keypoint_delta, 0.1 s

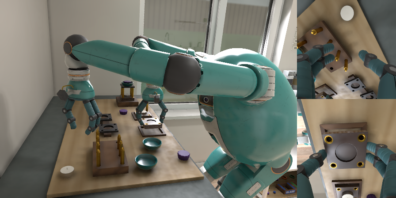R 29 343 855, 0 100 -1, -97 -1 -24, 72, tips 0 -46 146, 12 43 147, -12 43 147. L -190 273 605, 2 100 0, -92 2 39, 46, tips 0 32 146, 12 -31 147, -12 -31 146. Base. Camera 407, 1 28 96, 100 -5 0

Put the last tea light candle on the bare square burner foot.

R499500500487500495516501502t500507500i500495500m500495500 L486529462493498503502500499t500500500i500500500m500500500 B500500500
